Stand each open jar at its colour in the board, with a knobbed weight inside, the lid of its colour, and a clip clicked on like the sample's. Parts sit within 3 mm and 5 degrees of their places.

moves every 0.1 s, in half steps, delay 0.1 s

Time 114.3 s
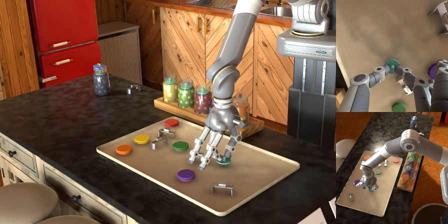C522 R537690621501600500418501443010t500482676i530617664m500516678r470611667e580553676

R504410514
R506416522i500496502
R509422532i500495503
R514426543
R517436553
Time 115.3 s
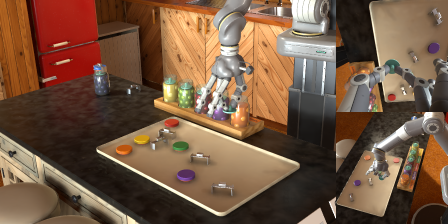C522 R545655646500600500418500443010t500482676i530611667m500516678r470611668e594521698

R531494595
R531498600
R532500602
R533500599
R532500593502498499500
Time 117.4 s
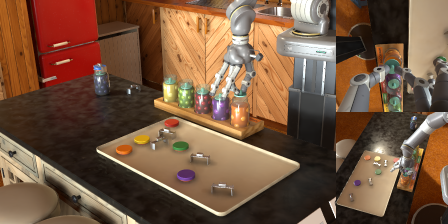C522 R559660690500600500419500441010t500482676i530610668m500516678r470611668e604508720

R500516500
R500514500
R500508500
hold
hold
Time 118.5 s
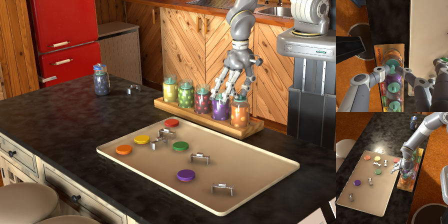C522 R560664690500600500419500441012t500482676i530610668m500518679r470611668e601509718

R500498500
R500484500
R500470500t500498501
R501466502t500499500i500505497r500505496
R500470500i500510493r500509493
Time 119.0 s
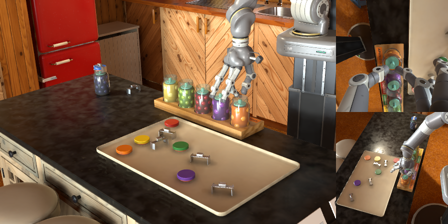C522 R560660690500600500419500441015t500480676i530610668m500518679r470611668e603508720

R500482500i500511492r500511492
Ri500509493r500509493
Rr500506495
Ri500503497
Rr500504496
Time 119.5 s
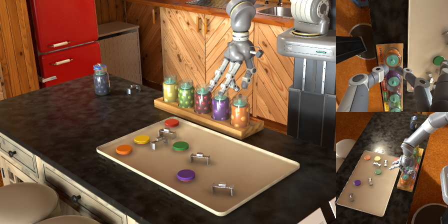C522 R560656690500600500419500441015t500480676i530623659m500518679r470622660e606506722

Ri500501499
hold
hold
R493490497t500492500m500508499
R482482490t500484500m500516499
R457490474t500476500m500524500
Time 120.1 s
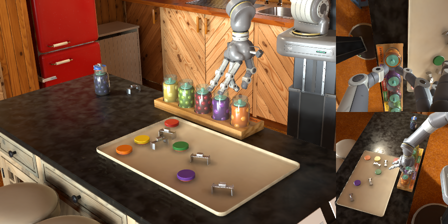C522 R559655690500600500419500441017t500479676i530624657m500519678r470622660e607506722

R430506460t500472500m500528500
R414516449500502500500
R408520447e432540464
R409520449
R409522449498502501500
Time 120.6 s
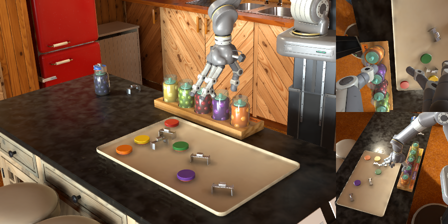C522 R540657679501600501419501442078t500449676i530624657m500550678r470622660e594513714

R410526446
R410528446
R414534449499502503500
R419542453
R429552459
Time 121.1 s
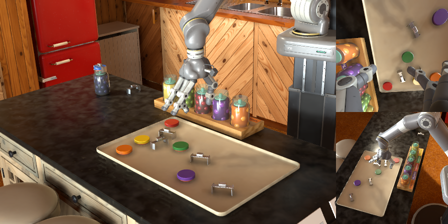C522 R516664664501600501418501443082t500447676i530624657m500551678r470622660e577529704

R440558466
R458564476
R472566484
R488554491
R496538498
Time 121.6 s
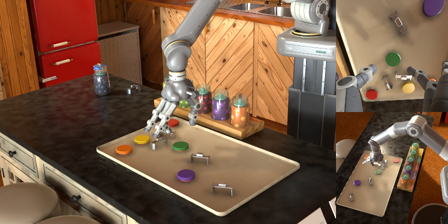C522 R501681656501600501418501443082t500447676i530624657m500551678r470622660e565548696

R500518500
R500504500
hold
hold
hold
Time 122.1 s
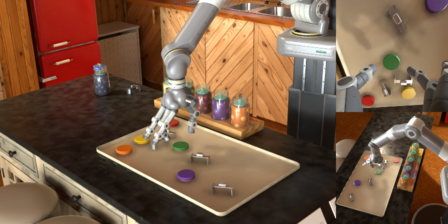C522 R501686656500600500418500443082t500447676i530624657m500551678r470622660e563551695

R500512500t500505500m500495500r500503497
R502524499
R502540499t500505500m500495500
R500548500t500505500m500495500
R501540502t500505500m500495500
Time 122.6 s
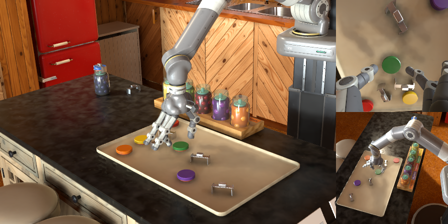C522 R501692655500600500418500443073t500451676i530624657m500547678r470621661e562555694

R500526500t500505500m500495500
R500512500t500505500m500495500
Rt500505500m500495500
R503504501t500505500
Rt500505500m500495500
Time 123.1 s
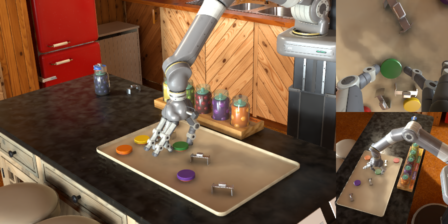C522 R501697655500600500418500443062t500456676i530624657m500541678r470621661e560559693

Rt500505500
Rt500505500m500496500
R500504500t500505500m500496500
Rt500502500m500497500
Rt500507498i500496504m500489498r500501499
Rt500512497i500493506m500481496r500497502
R500502500t500514497i500493506m500479495r500494505
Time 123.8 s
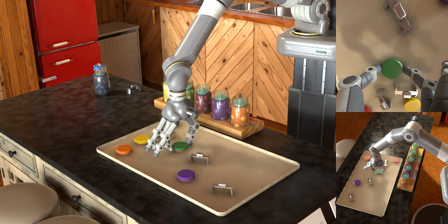C522 R501697655500600500418500443055t500459676i530624658m500538678r470620661e560559693

R501488502t500514497i500492506m500479495r500493505
R501470502t500514497i500492506m500479495r500495504
R501446506i500492506r500496503
R503432512i500492505r500495504
R502426522i500492505r500497502
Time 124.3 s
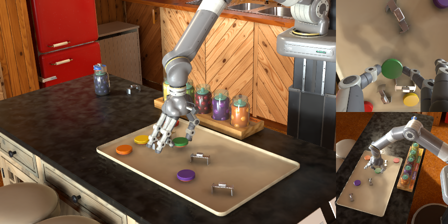C522 R501691656500600500418500443053t500461676i530612667m500537677r470611668e562554695

R504428535i500493504
R504434546i500492504r500499500
R506442557
R508450568i500494503r500498501
R507454575i500494503r500495503
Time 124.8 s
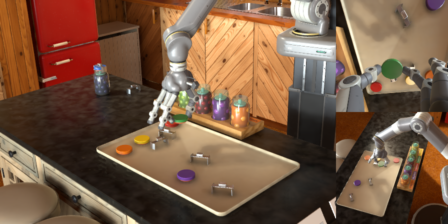C522 R502672667499600500418499443053t500461676i530601673m500537677r470606671e568538703

R509460585r500494503
R510466594
R510472599501498497500
R509478602r500496502
R510482603
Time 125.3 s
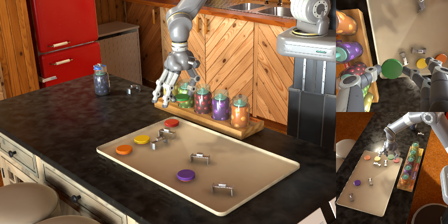C522 R505662691500600500418500443053t500461676i530595676m500537677r470600674e573526717

R513484604500500500500
R513484604r500497501
R510482603502498499500
R510484603
R510486603
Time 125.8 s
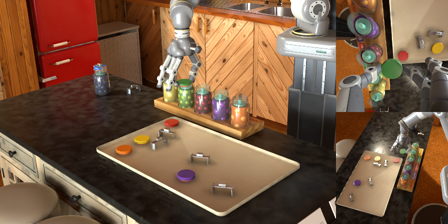C522 R508657719500600499419499442053t500461676i530595676m500537677r470596676e578519731

R510494599
R509504585
R507514554
R503520524
R501516506
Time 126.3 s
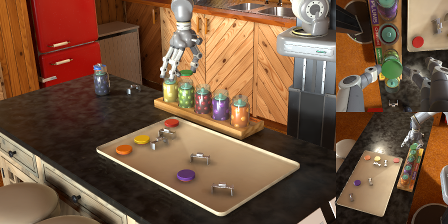C522 R510657743500600499419500441053t500461676i530595676m500537677r470595676e579517741

hold
R500500500
hold
hold
hold
hold
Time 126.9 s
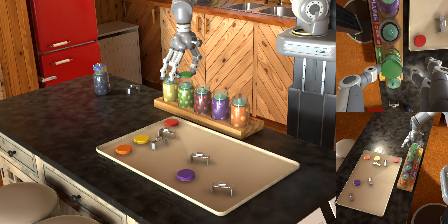C522 R510659744500600500419500441053t500461676i530595676m500537677r470595676e578518742

R500506500
R500512500
R500516500
R500516500
R500516500
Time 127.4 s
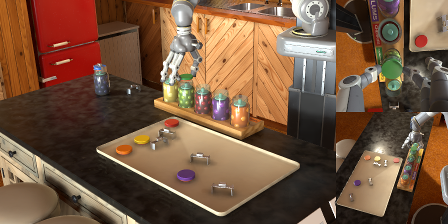C522 R510661744501600500419500441053t500461676i530595676m500537677r470595676e576519742

R500514500
R500508500
hold
hold
hold
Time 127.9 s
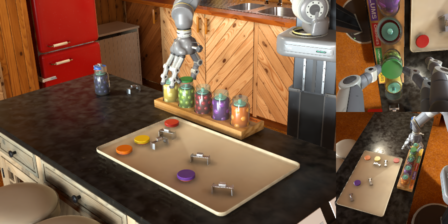C522 R510664744500600500419500441053t500461676i530595676m500537677r470595676e575520742

Rt500511498m500484496r500499500
Rt500504499m500494499r500499500
Rt500499500m500501500r500501500
R500498500t500498500m500502500r500501500
R500484500t500496500m500503500
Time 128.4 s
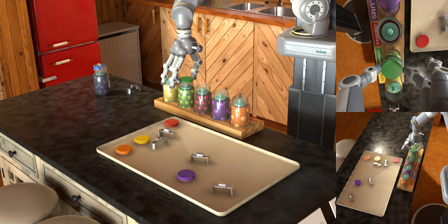C522 R510664744500600500419500441056t500460676i530595676m500538678r470595676e575520742

R498468497t500496500m500504500
R490458480500502500500t500487500i500514492m500512500r500514492
R481458460497508499500t500489500i500519489r500517491
R471468440496520498500i500520488r500517490
R464482428494530494500i500518488r500516489
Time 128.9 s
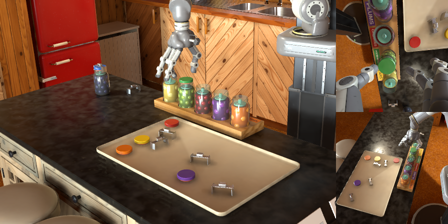C522 R507655738500600499416500445077t500449676i530609669m500549678r470609669e578517740

R465492425492534495500i500512491r500512491
R465498430491534496500i500508493r500510492
R469510437490532499500
R472522442490530499500i500502498r500502498e472524489
R477540449490530499500e467530492
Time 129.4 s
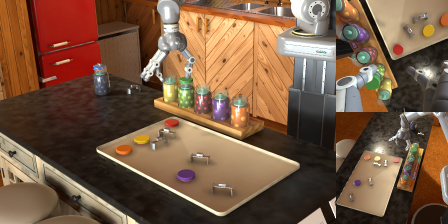C522 R498654719503600491403500474081t500447676i530623658m500551678r470623658e573522732

R478554459490532499500r500501499e466534490
R486570469491530501500r500503497e464538491
R490580476494528501500e462542495
R494590485496516500500e459546497
R496590493497506502500
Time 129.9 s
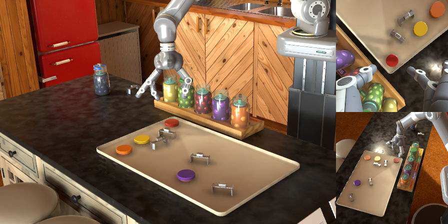C522 R493672709501599484400501502081t500447676i530625657m500551678r470622659e563533729

R499570498
R501542502
R501516502
hold
R502500499
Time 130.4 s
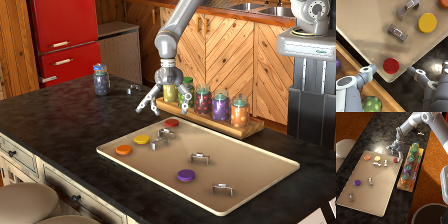C522 R493686708500598483400500503081t500447676i530625657m500551678r470622659e556542729

hold
R500500500
hold
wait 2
R502510499t500505500m500495500r500502498
R502524499
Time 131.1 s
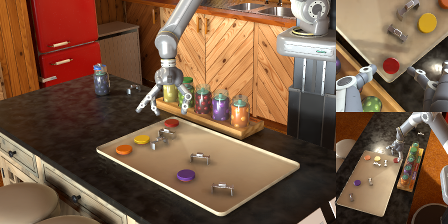C522 R493686708500598483400500503081t500447676i530625657m500551678r470622659e556541729

R500540500t500505500
R497548499t500505500m500495500r500503497
R500542500t500505500m500495500
R500526500t500505500m500495500
R500510500t500505500m500495500
